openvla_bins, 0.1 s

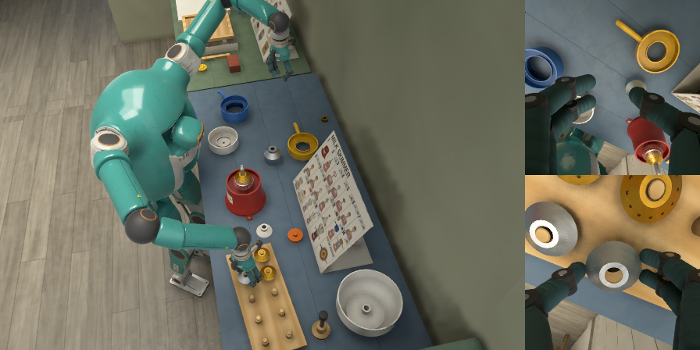R -57 339 1549, 5 63 77, 73 51 -46, 53, tips 0 -35 146, 12 35 147, -12 35 146. L 70 -391 1784, 4 62 78, 67 56 -48, 33, tips 0 26 145, 12 -25 146, -12 -24 146. Base. Camera 1470, -4 -63 -78

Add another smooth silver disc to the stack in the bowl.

128 115 125 128 129 131 102 128 128 128 128 128 128 128 128 128 128 128 128 128 128 128 67 128 128 128 128 128 128 128 128 128 128 128 128
